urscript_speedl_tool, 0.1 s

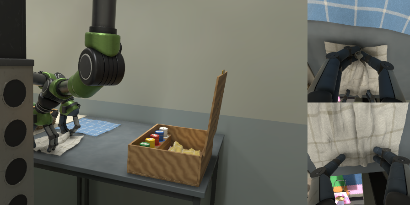R -417 383 1041, 2 100 -1, 94 -2 -34, 67, tips 0 -41 145, 12 42 146, -12 42 146. L -366 384 1223, -1 100 0, 94 1 -34, 0, tips 0 7 141, 12 -5 144, -12 -5 145. Base. Camera 1200, 1 18 98, 100 -5 0

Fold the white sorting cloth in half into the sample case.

speedl(in_tool([0.000, 0.000, 0.000, 0.00, 0.00, 0.00]), a=5) # right
rq_move(117) # right
set_thumb([0.000, 0.000, 0.000]) # right
set_index([0.000, 0.000, 0.000]) # right
set_middle([0.000, 0.000, 0.000]) # right
speedl(in_tool([0.000, 0.000, 0.000, 0.00, 0.00, 0.00]), a=5) # left
rq_move(255) # left
set_thumb([0.000, 0.000, 0.000]) # left
set_index([0.000, 0.000, 0.000]) # left
set_middle([0.000, 0.000, 0.000]) # left
set_base([0.000, 0.000, 0.00])
